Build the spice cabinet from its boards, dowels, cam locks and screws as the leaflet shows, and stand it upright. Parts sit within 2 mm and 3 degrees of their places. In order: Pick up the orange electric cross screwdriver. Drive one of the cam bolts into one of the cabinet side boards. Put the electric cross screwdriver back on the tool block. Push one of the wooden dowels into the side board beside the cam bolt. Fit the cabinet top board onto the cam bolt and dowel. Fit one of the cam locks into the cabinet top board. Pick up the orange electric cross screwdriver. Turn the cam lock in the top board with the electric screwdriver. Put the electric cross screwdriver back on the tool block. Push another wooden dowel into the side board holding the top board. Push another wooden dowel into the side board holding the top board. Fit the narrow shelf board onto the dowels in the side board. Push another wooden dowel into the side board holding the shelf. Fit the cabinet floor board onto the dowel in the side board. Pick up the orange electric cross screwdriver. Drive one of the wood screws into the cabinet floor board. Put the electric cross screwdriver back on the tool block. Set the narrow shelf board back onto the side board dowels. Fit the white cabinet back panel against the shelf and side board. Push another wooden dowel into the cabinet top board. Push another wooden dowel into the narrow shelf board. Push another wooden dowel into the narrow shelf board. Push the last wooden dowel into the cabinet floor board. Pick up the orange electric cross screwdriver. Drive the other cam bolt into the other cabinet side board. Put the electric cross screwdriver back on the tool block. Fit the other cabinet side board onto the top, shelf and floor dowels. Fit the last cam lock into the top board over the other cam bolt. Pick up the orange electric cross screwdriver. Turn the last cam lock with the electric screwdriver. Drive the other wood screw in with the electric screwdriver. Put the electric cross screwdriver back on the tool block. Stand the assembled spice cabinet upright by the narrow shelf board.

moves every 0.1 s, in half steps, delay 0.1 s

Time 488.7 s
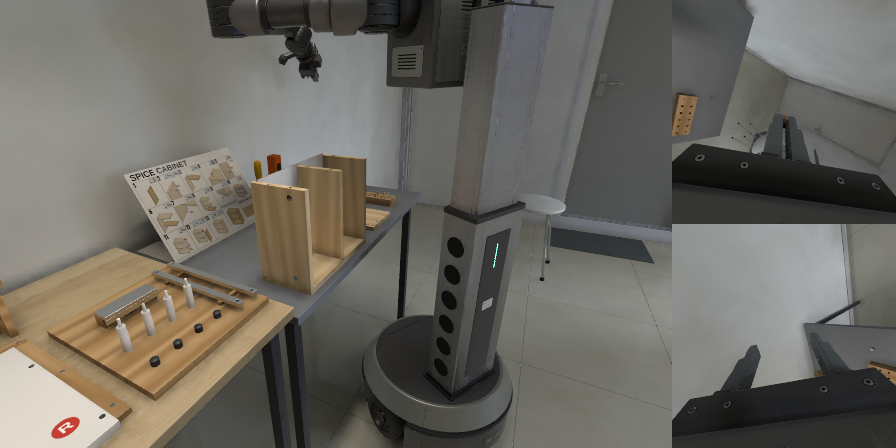C524 R584517694432557545548582468070e690467643 L484512619519557580514418556006e435470512

hold
hold
hold
hold
B500500502
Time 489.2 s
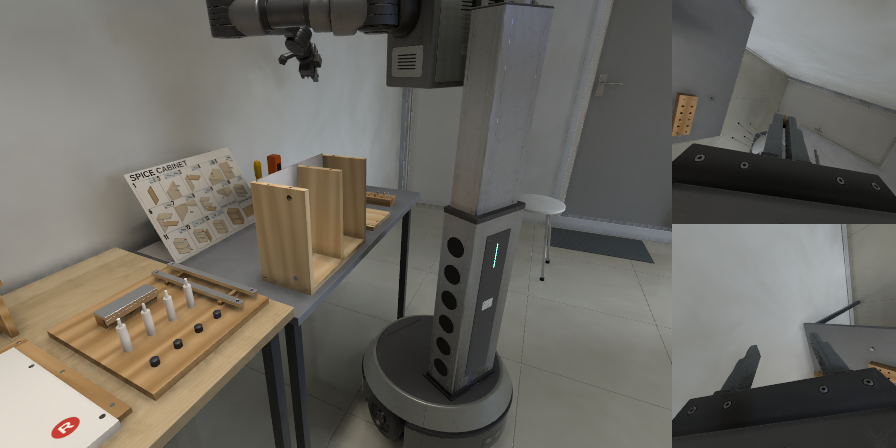C524 R584517694432557546548582468070e690467643 L484512619519557580514418556006e435471512

B498500508
L500500498 B496500518
B494500528
R496498496 L498500494 B492500538
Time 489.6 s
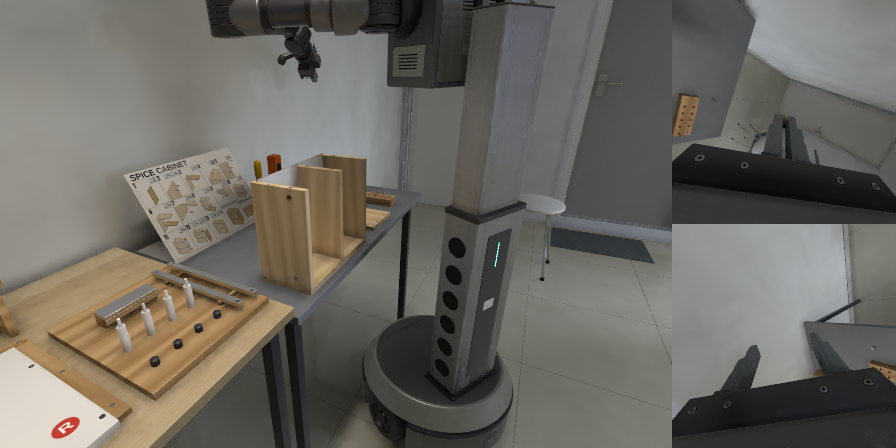C524 R580518693431557544548582469070e687467644 L482512616517558580512418556006e435471508

R496498496 B489500547
L498500496 B487499555
L500498496 B486499562
R500498498 B485499568
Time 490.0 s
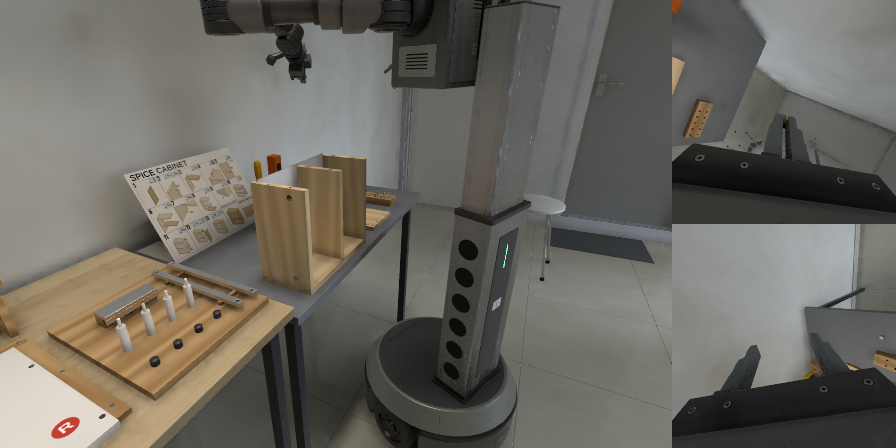C524 R559518686426557535552582476070e672467652 L472512597507558581505418557006e440471484

R498498498 B484499572
L500500498 B483499577
B482499581
L500500498500498500500 B481498584
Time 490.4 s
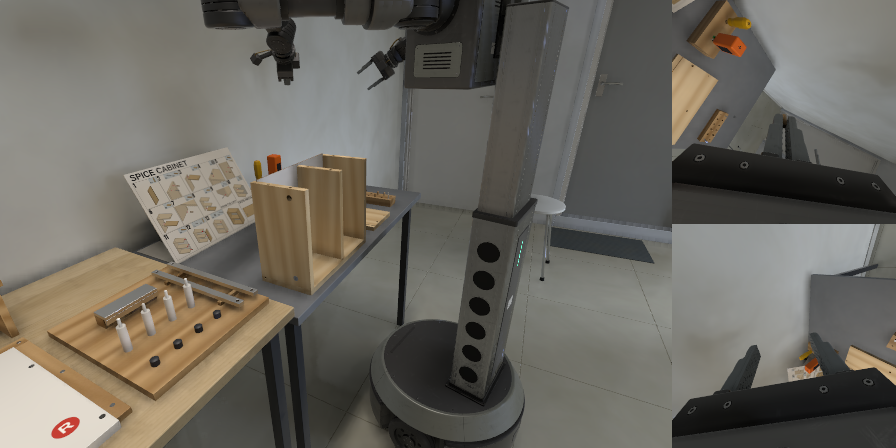C524 R527517670420557518556582487070e645466660 L461512564490558581493418557006e453471447

R502498498 B481498584
B482498582
L502498500 B482498581
B482499579
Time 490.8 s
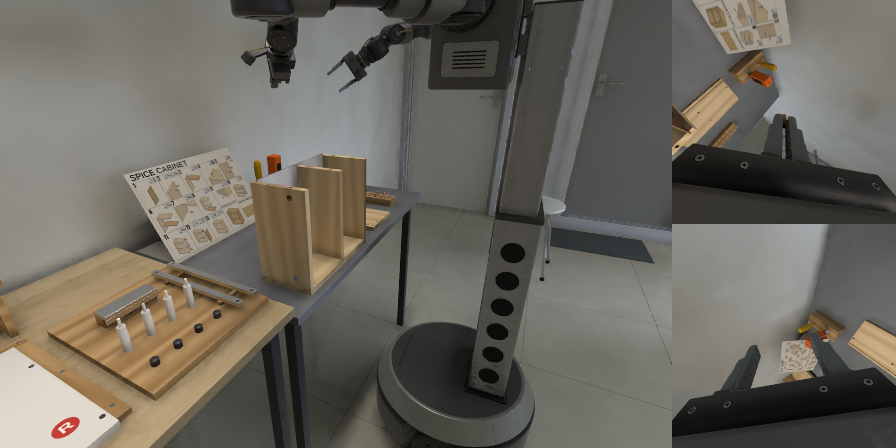C524 R496517642418557498557582501070e612466662 L457512524470557576479418553006e479471409

B483499576
B484499571
B485499567
B487499558
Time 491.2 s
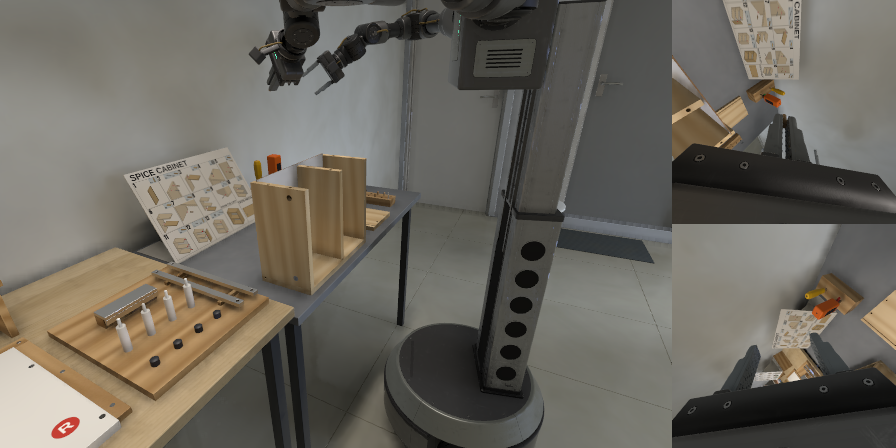C524 R474517612421557480556582514070e583466657 L463512488453558567467418547006e510471380

L500500502 B488499551
R500502504 B490499542
L498500506 B492499534
R502500504 B495500525
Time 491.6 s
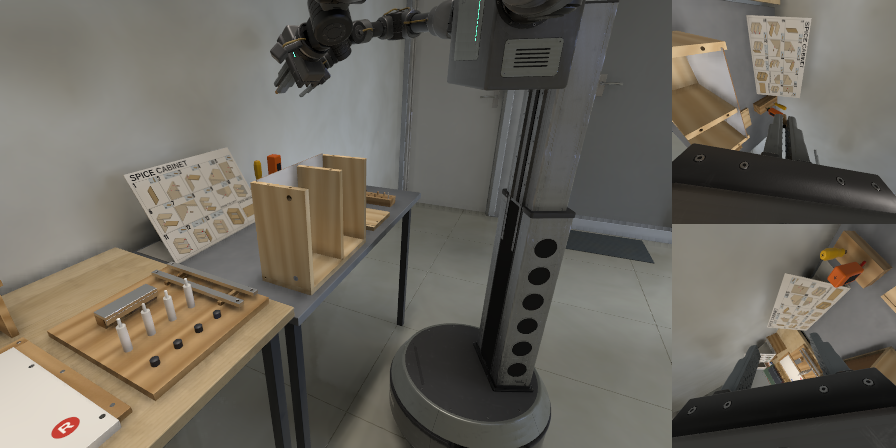C524 R464517590424557469553582522070e564466650 L471512466444557560461418542006e535471365

R500500504 B497500515
R500500504 L498502504500502500500
hold
hold
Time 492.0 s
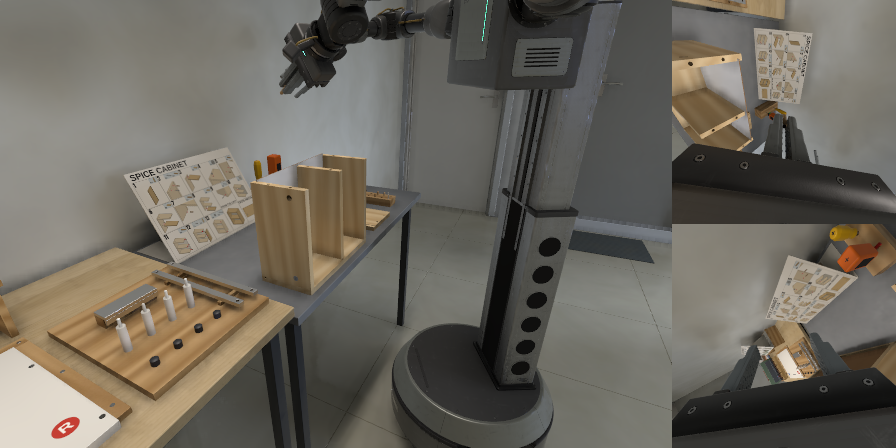C524 R461517581426557464552582525070e558467647 L475512457441557556458418540006e543471361

hold
hold
hold
L496516498477518510500
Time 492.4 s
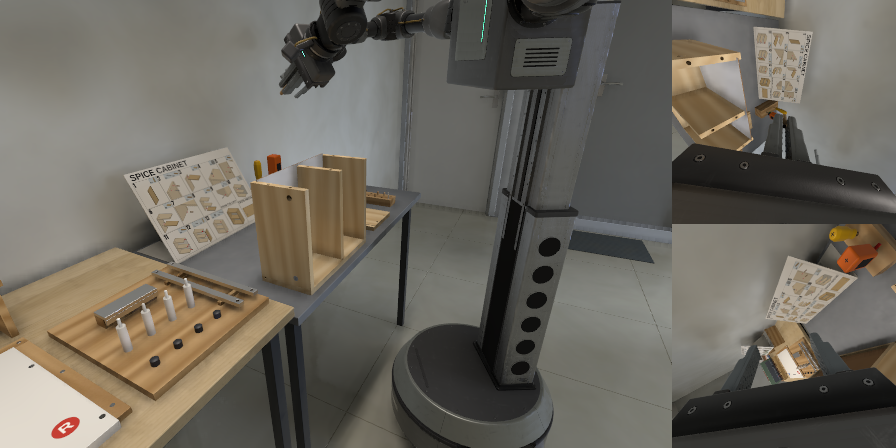C524 R461517581426557464552582525070e559467647 L475512457441557557459418540006e543471361

L490532499453536518500
L486538501443546520500
L486538499443548520500
L488538497445550518500
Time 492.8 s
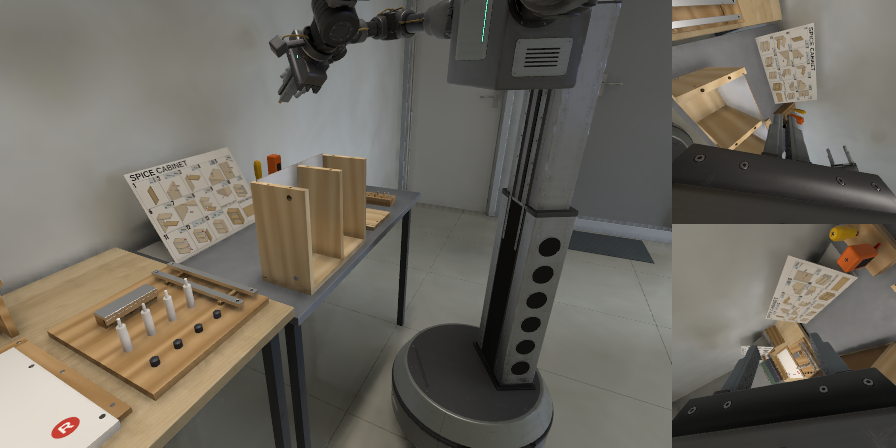C524 R461517581426557464552582525070e559467647 L473517457446566553478429566006e538469365

L488536497447552516500
L488536497451554516500e465474543
L488538497451556514500
L490538497453558512500
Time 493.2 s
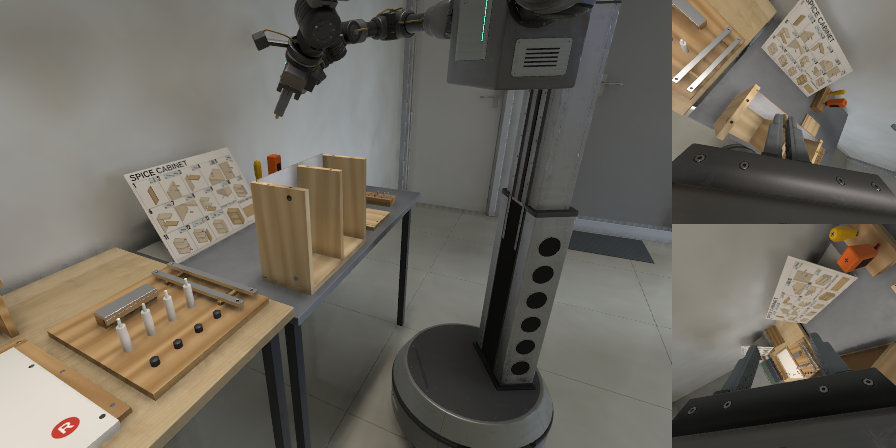C524 R461517581426557464552582525070e559467647 L471525457455578544516458590006e531464373

L490536499455560511500
L488536497457562509500
L488536497458564507500
L490536497462564505500
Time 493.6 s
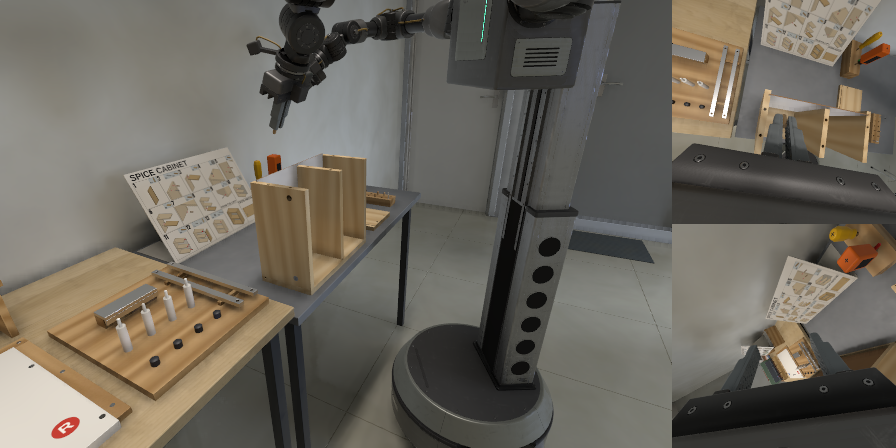C524 R461517581426557464552582525070e559466647 L468533456466588534556490582006e525460382

L490534497464566503500
L488534497464568501500e471476566
L488534499466568499500
L490534497470568496500
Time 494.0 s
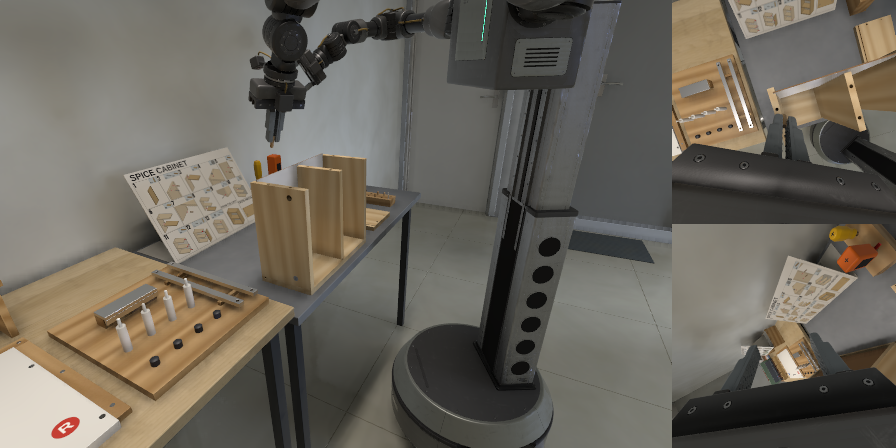C524 R461517581426557464552582525070e559467647 L466540455477595523588509547006e519457394

L490534497471570494500
L490534497473572494500
L490534497475572492500
L490534497479572488500
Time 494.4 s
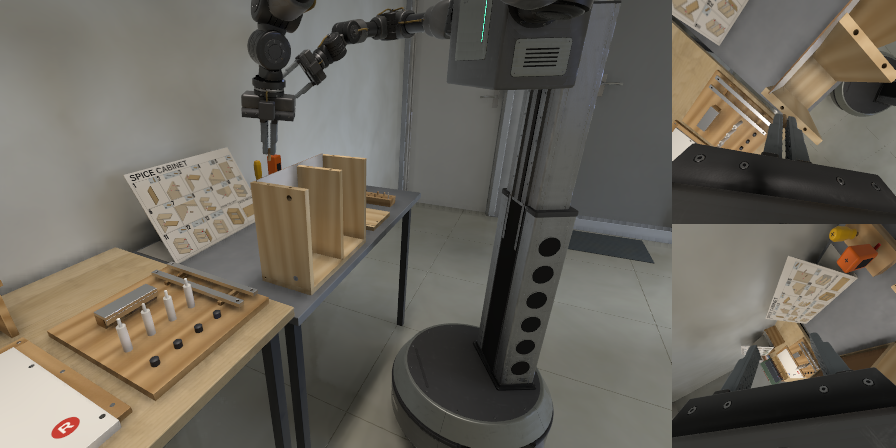C524 R461517581426557464552582525070e559467647 L463548455490599511599511496006e514455410

L490534497481568487500
L494532498487544493500
L498530498
L500520498
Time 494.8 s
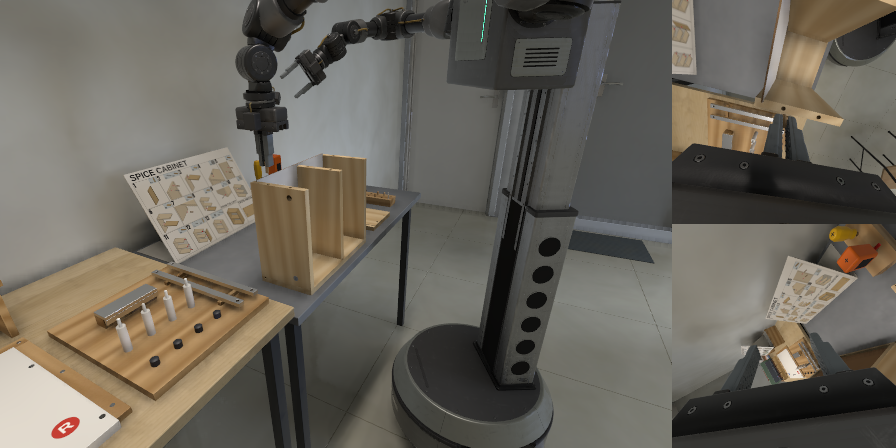C524 R461517581426557464552582525070e559466647 L461555455500600500588500453006e511458425

hold
hold
hold
hold
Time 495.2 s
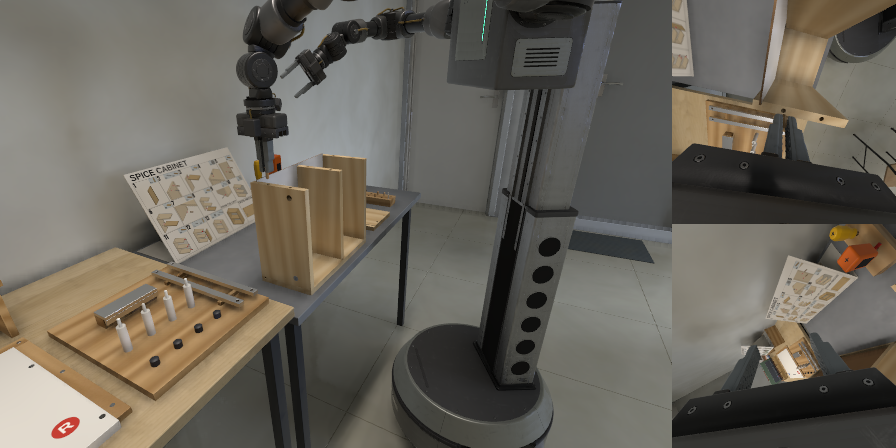C524 R461517581426557464552582525070e559467647 L461557454500600500588500453006e510460426

hold
hold
L500498498
hold
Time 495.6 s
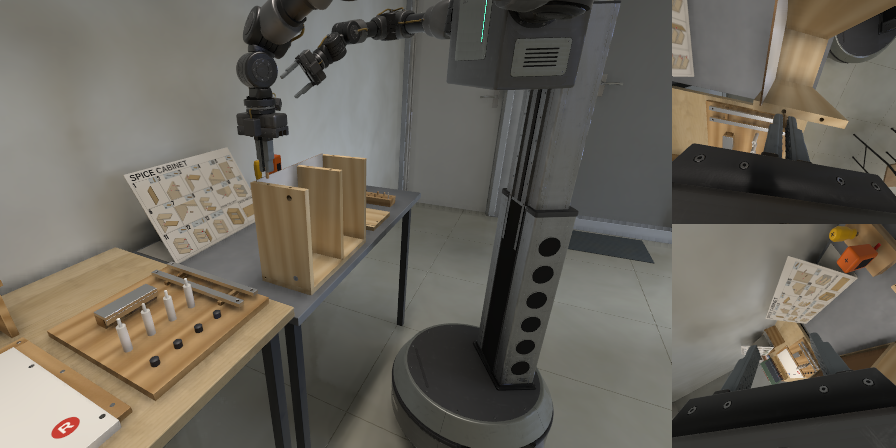C524 R461517581426557464552582525070e559467647 L461557455500600500588500453006e510460426

hold
hold
L500506500500500498500
L500512502
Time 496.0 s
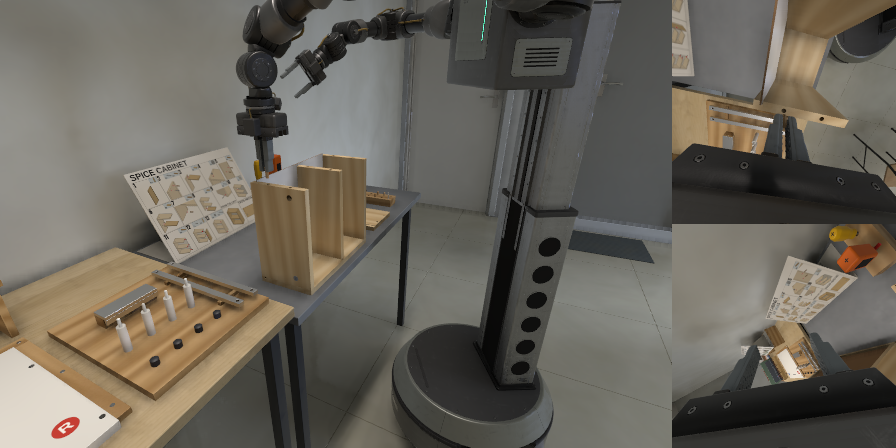C524 R461517581426557464552582525070e559467647 L461557454500600500588500453006e511460426

L500516502
L500514502
L500510500
hold
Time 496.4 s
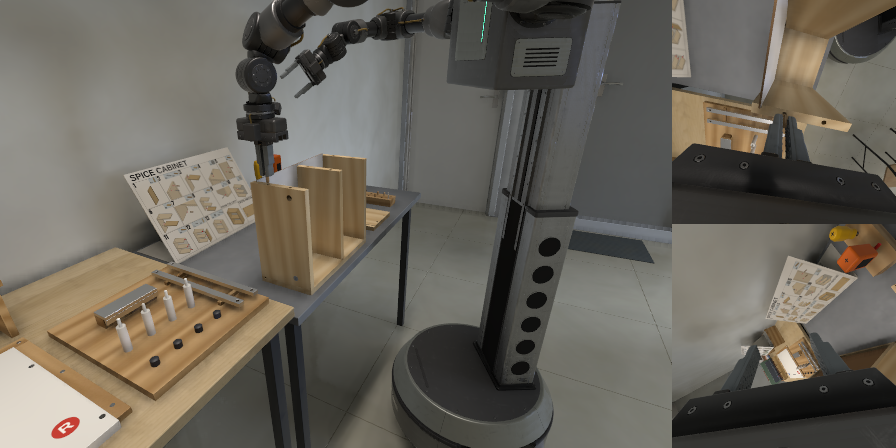C524 R461517581426557464552582525070e559467647 L461560455500600500588500453006e510462427

hold
hold
L502498502
hold
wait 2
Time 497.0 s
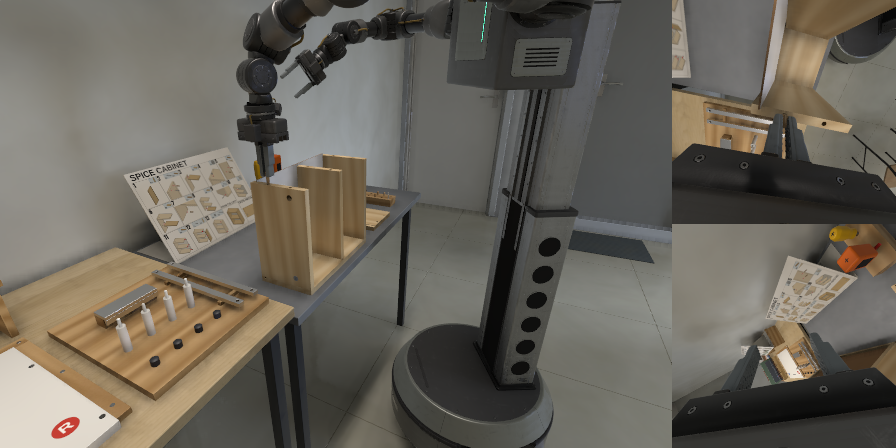C524 R461517581426557464552582525070e559467647 L461560455500600500588500453006e510462427

hold
hold
L502500498
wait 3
L500500500500500502500
L498500500
hold
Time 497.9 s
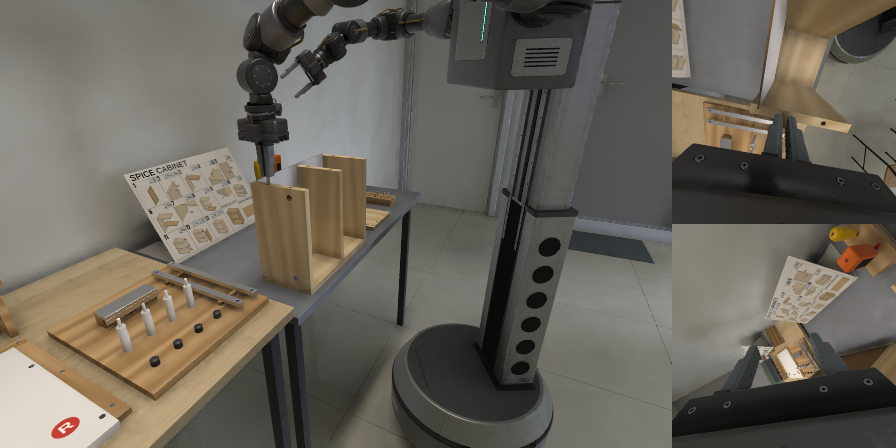C524 R461517581426557464552582525070e559467647 L461560455500600500588500453006e510462427

hold
hold
L500508500
L500514500
L502518500
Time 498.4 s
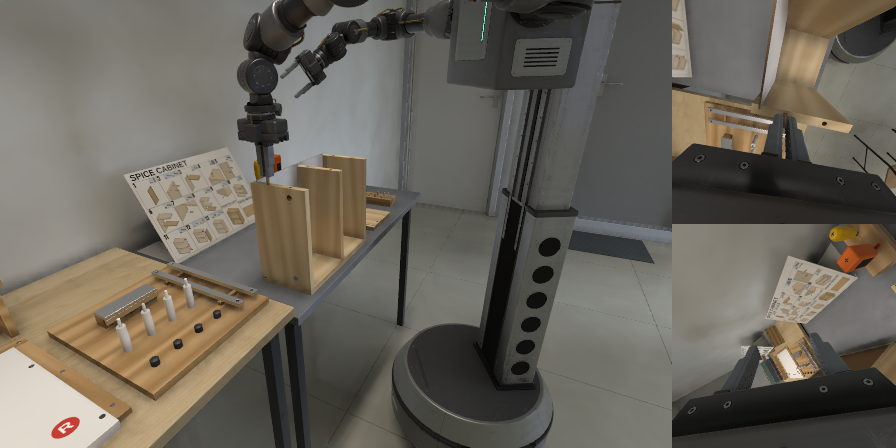C524 R461517581426557464552582525070e559467647 L461561455500600500588500453006e510462427

L500518500
L500524498
L500526498
L500524498
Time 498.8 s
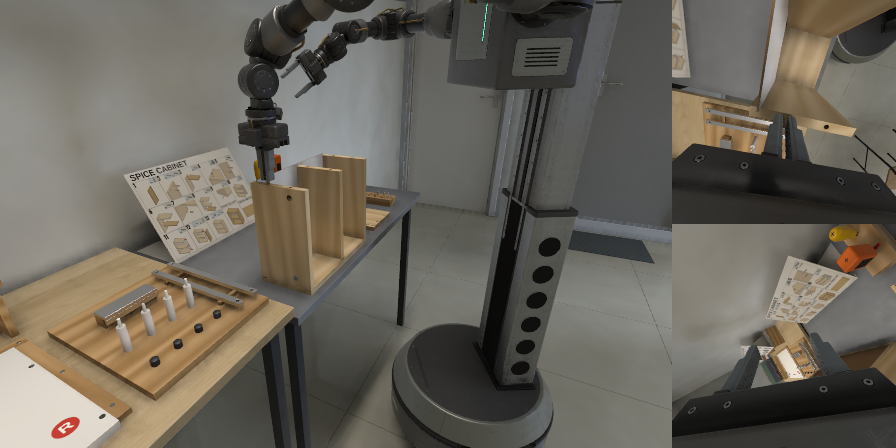C524 R461517581426557464551582525070e559466647 L461563455499600500588501453006e510464427

hold
hold
L500510500500500500510
L500502500
L500500498
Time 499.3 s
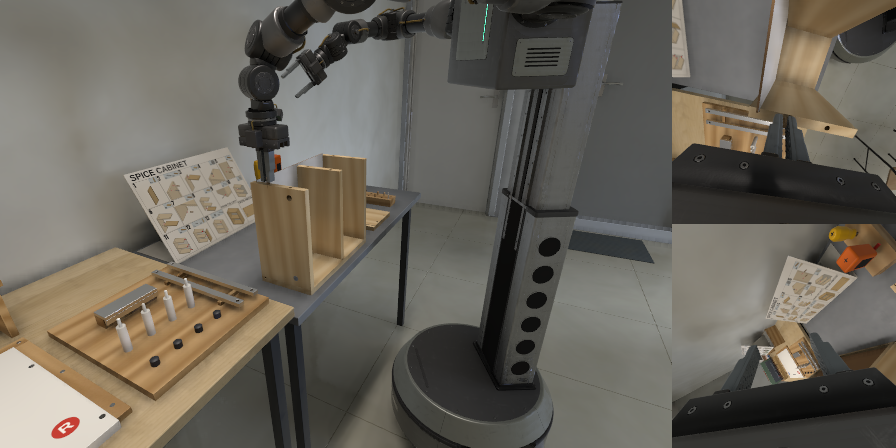C524 R461517581426557464551582525070e559467647 L461563455499600500588501453006e510464427

L500494500
L500478502
L498466504
L498472502
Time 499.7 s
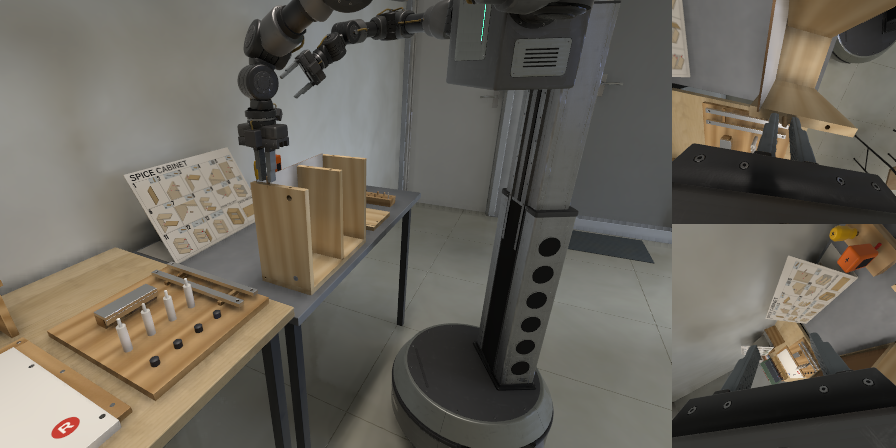C524 R461517581426557464552582525070e559467647 L461562455499600500588501453016e510463427

hold
hold
L498500498500500498484
hold
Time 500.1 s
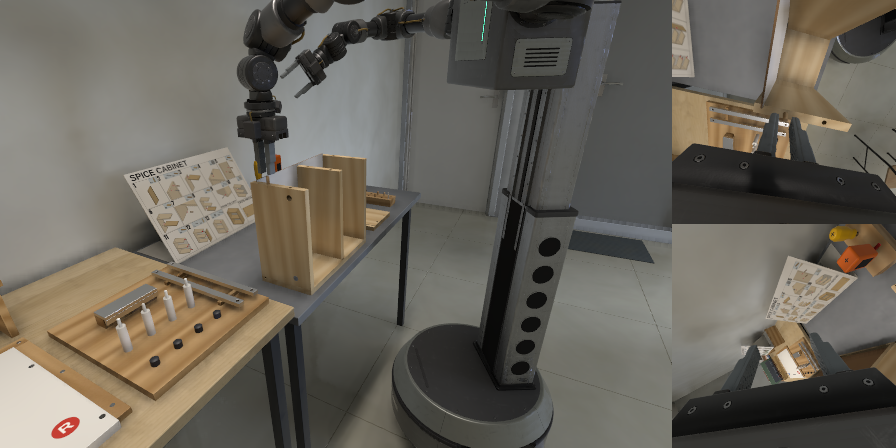C524 R461517581426557464552582525070e559467647 L461559455499600500588501453016e510461427

hold
hold
hold
hold
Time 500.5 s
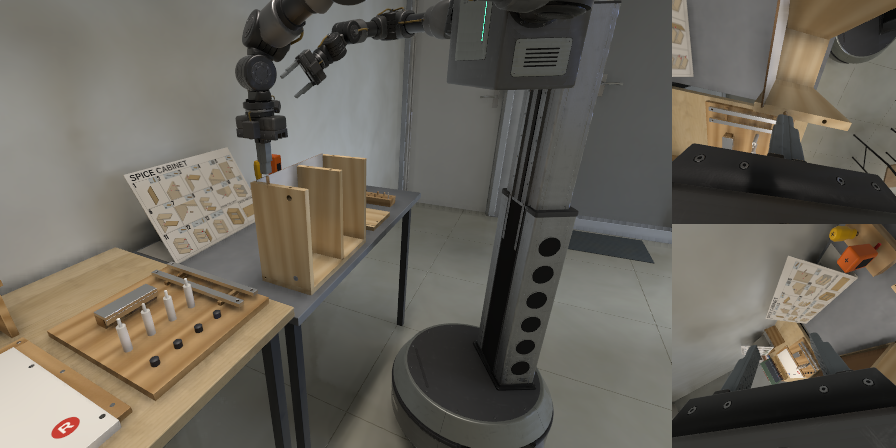C524 R461517581426557464552582525070e559467647 L461559455500600500588500453000e510461428

hold
L500502500
L500504500
L500512500
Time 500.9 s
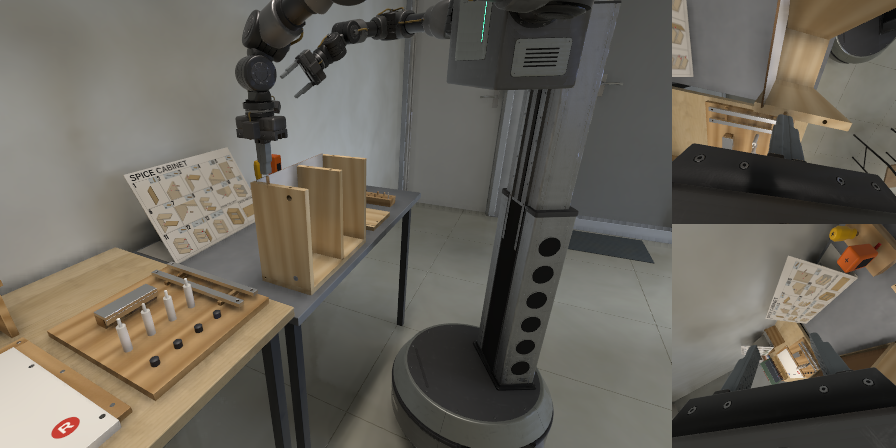C524 R461517581426557464552582525070e559467647 L460559455500600500588500453000e510461428

L502522500
L502528500
L502534498
L500544498
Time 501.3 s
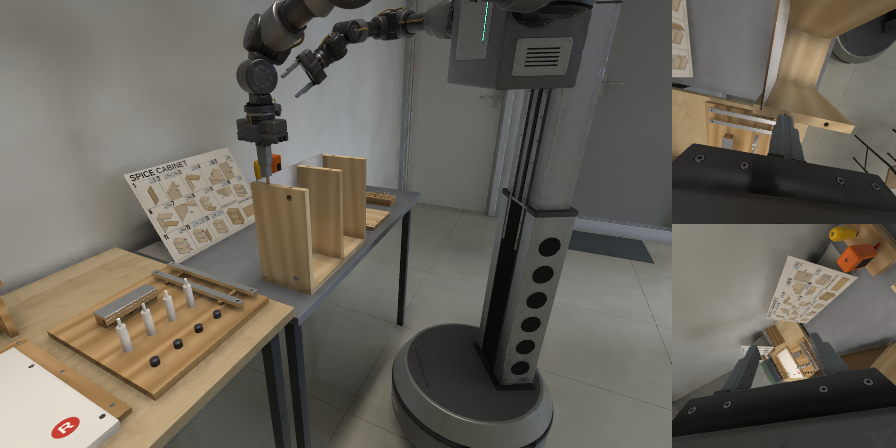C524 R462517581426557464551582525070e559466647 L461561455499600500588501453000e510463428

L500550498
L500546498
hold
hold
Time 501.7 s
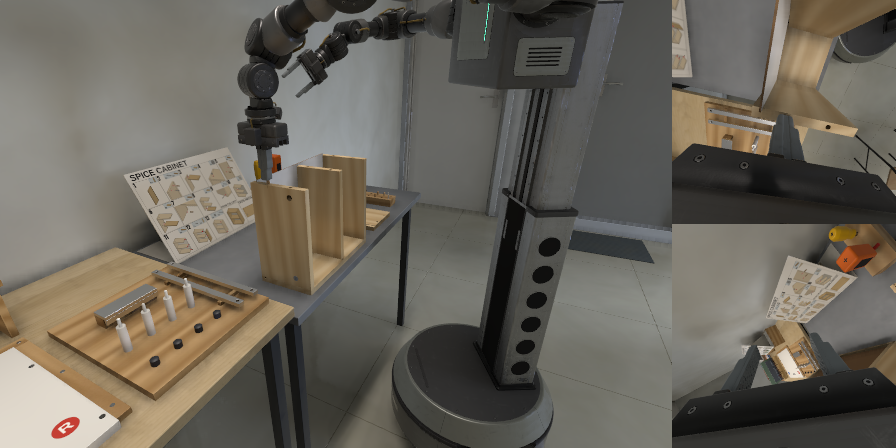C524 R462517581426557464551582525070e559466647 L461562455499600500588501453000e510465429

L500544498
L500546498
hold
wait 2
R517540507503500490460 L500522498502500498500
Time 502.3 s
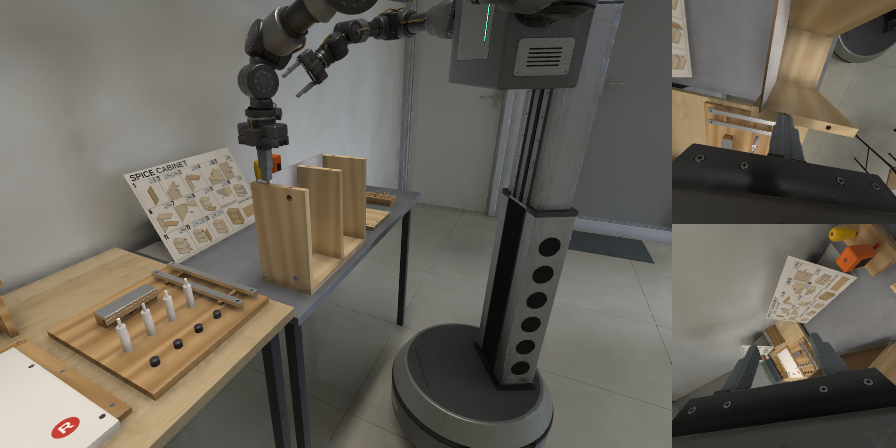C524 R462517581426557464551582525070e559467647 L460563455499600500588501453000e510465429

R545576515506502479460 L500500498
R562594519508504475460 L500474498
R568590521508502477460 L506448498502496502500
R574588522508502477469 L529428490507472508500
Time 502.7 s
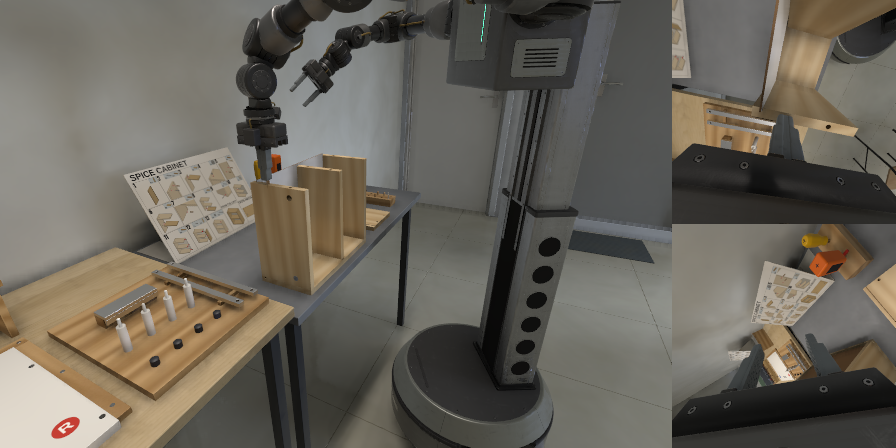C524 R469529584432566467560575527051e562469649 L460562455500600500588500453000e510463428

R576586522508504477500 L553424480515444511500
R573588516508504477500e506508504 L560422473521430512500
R569590515508502477500e504508502 L560424471525428510500
R566588519508502477500e502514498 L558426474527428508500
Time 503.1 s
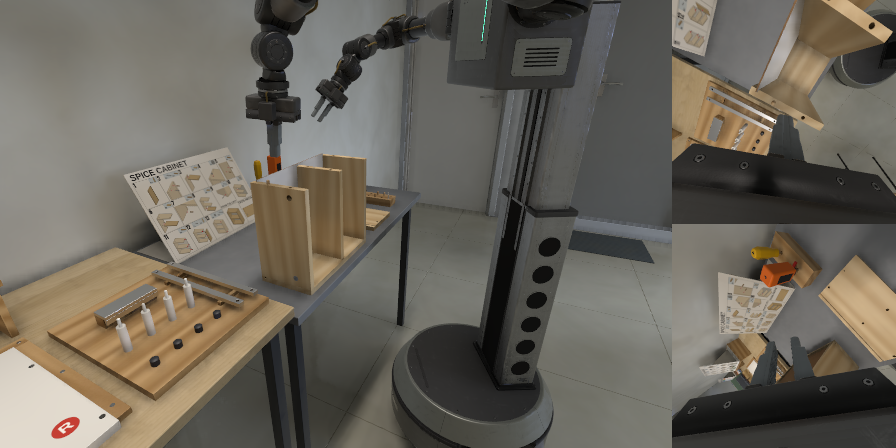C524 R485548589443578473572563529020e565472650 L469546452491599508598510483000e515452407

R570592525510504475500e500520500 L560424475529428506500
R570590525510504477500 L563424479530430504500
R572590523508504477500 L564422477532430502500
R572588521508504477500 L564424473536432499500
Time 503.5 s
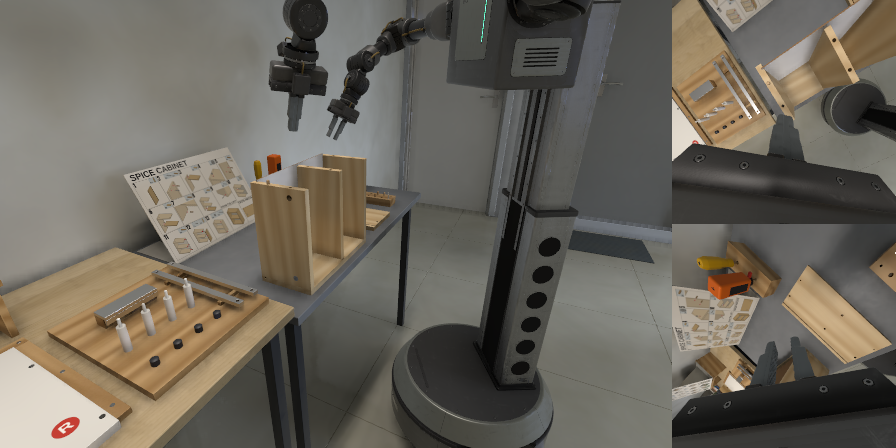C524 R497564592455587478581550531020e565476650 L479532447480596518595514529000e527447383

R570584521510504477500 L558430474534438497500
R570586521510502477500 L535456483524460496500e547488456
R570588523510502477500 L514484495510484497500
R570590525510504477500e479530486
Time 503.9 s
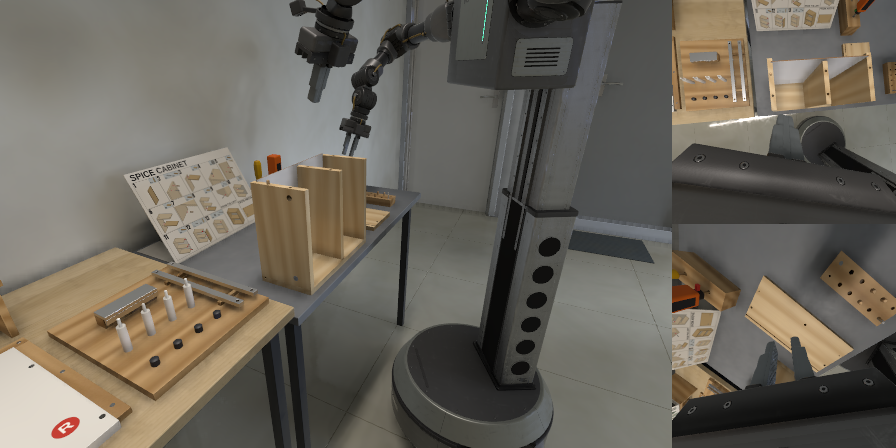C524 R513584597471595486589532532020e563481649 L492517442468590529570501571000e540445368

R568588525510504477500e477534482
R568586523510504477500e474536480
R572584521510504477500e480544479
R572582521510504479500e491552481
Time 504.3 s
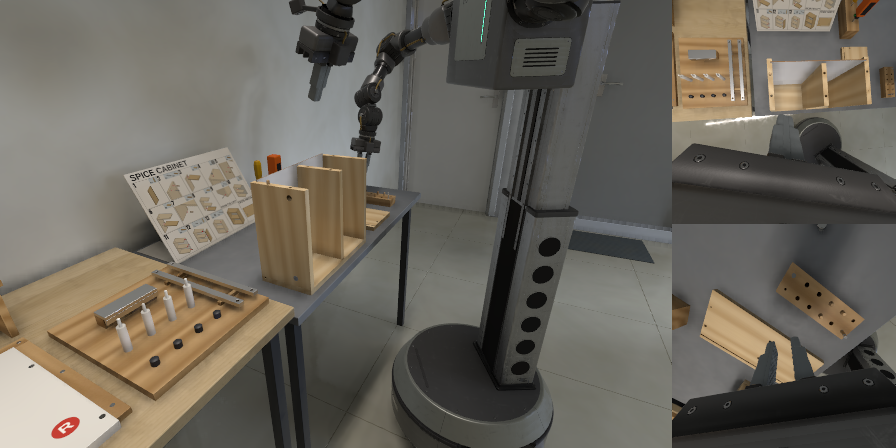C524 R528603602487599493594515531020e559489645 L492517443469590530569500572000e541445368

R568580519511504481500e494558478
R543566515507502487500e492544481
R515544507
R502520502
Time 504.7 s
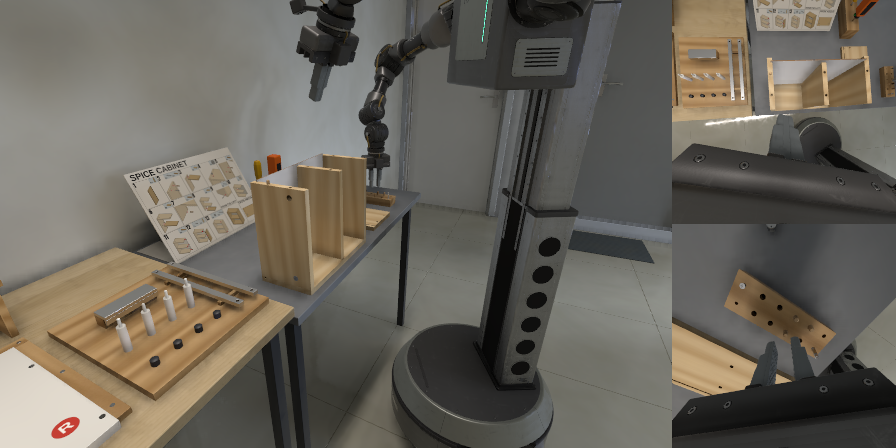C524 R541619606499600500596501529020e557499641 L492516442469590530569500572000e541445368

R500506498
hold
hold
R500512500
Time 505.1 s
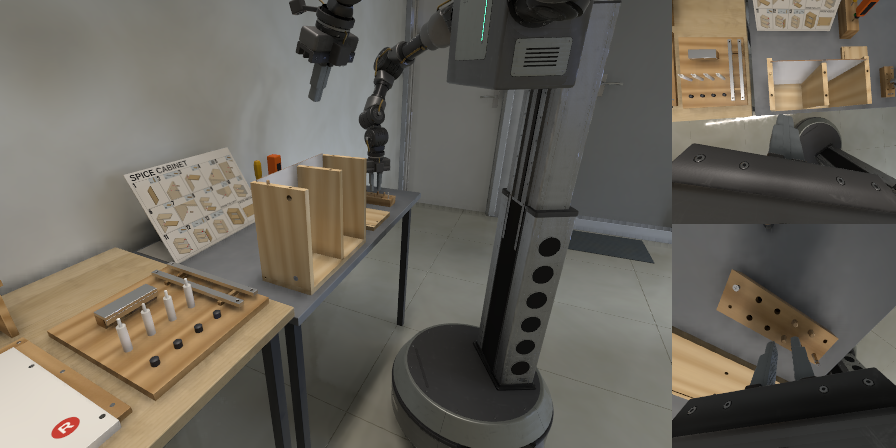C524 R541621606500600500596500529020e556501640 L492517442469590530569500572000e540445368

R500526498498502500500
R500532498
R500528500
R500518498
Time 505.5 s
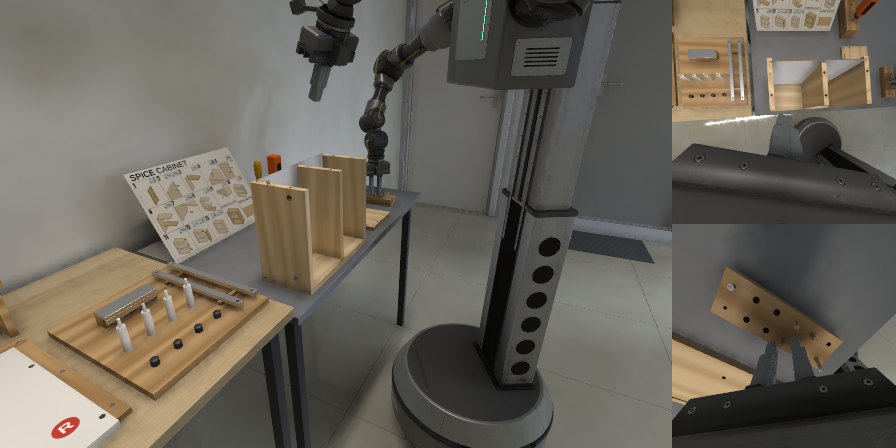C524 R541626605500600499596500529020e556504639 L492517442469590530569500572000e540445368

hold
hold
R500500502500500500480
hold
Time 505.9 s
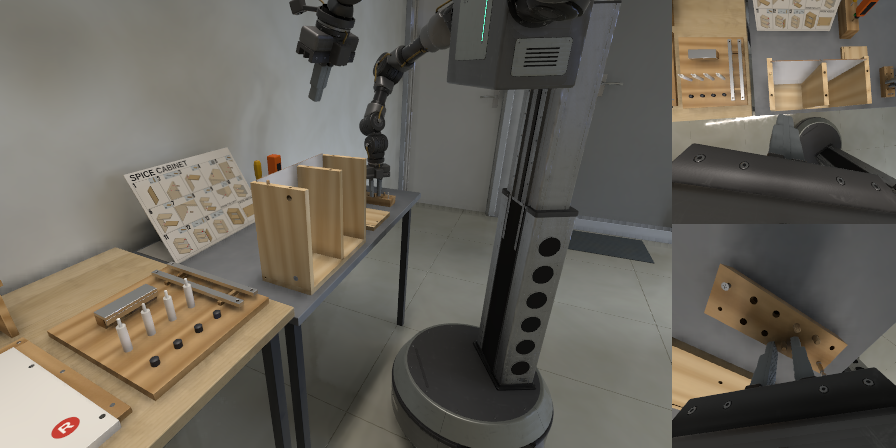C524 R541628605500600499596501529020e555505638 L492517442469590530569500572000e540445368

hold
hold
R500494500
R500472500
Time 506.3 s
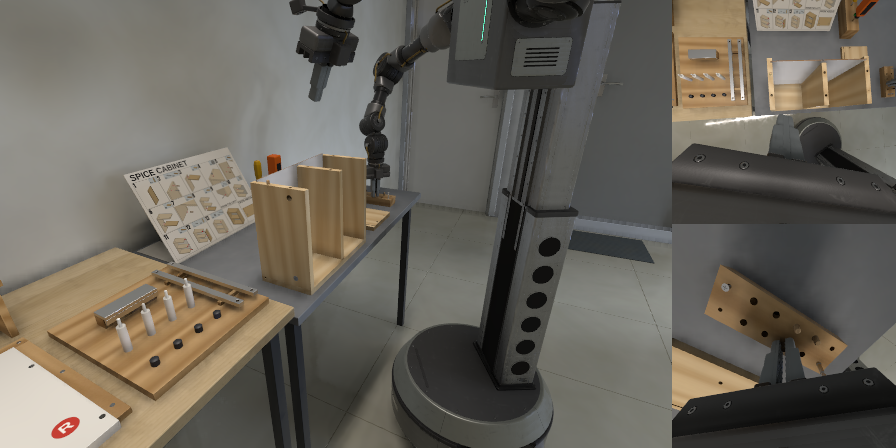C524 R541628605500600499596500529006e555505638 L492517442469590530569500572000e540445368

R498446496500502500500
R490422479500506500500
R481410459500510498500e483454507
R474404448500514498500e472456498
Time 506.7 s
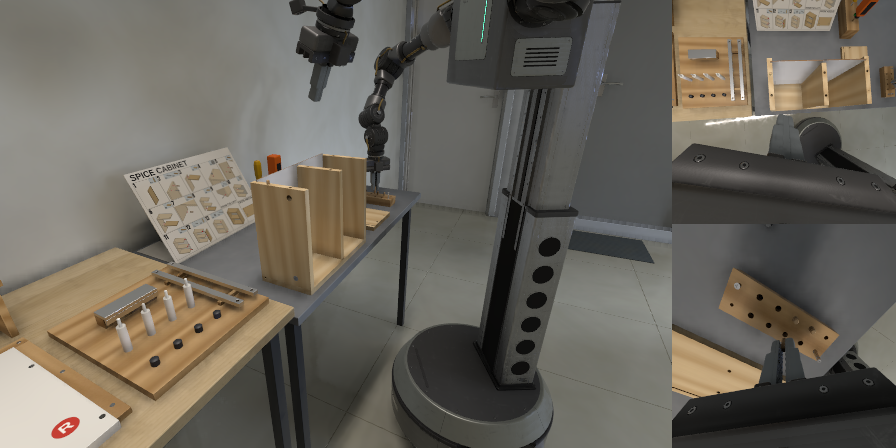C524 R540618604499600499596501527006e557500641 L492517442469590530569500572000e540445368

R474406448502514498500e467460492
R474404448502516500500e465460489
R474404448500514500500e463460485
R474404448500514498500e454454479
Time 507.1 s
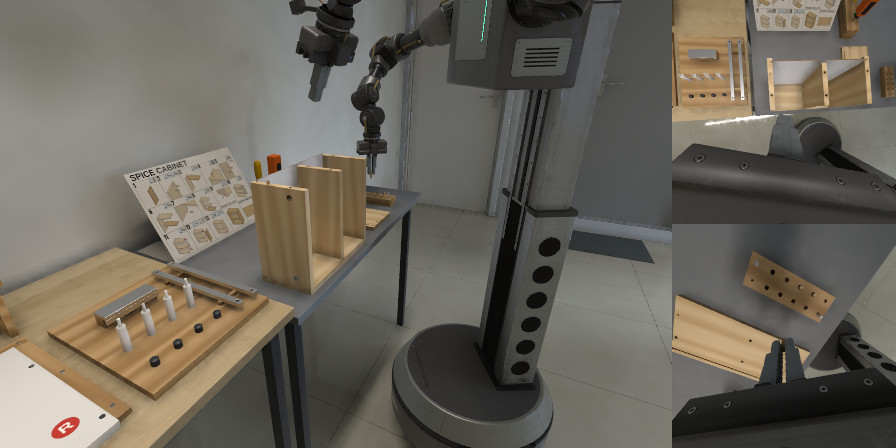C524 R535598593500600500599501517006e551491640 L492517442469590530569500572000e541445368

R474404448500514498500
R472404448500516498500
R474404448500514498500
R472404446500514500500e449438458
